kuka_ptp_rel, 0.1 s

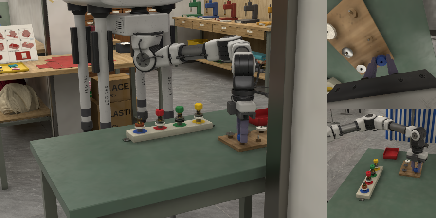R joints -38 99 93 75 81 89 -104, 852 2 36, 1 0 -100, 92 -38 1, 26. Torso joints 575. Base. Camera 1895 -846 500, -84 46 -27, 49 87 -3

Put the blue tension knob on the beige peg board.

PTP_REL {A1 0.00, A2 -0.01, A3 0.03, A4 -0.05, A5 0.00, A6 0.03, A7 0.03}
GRIP(37.5)
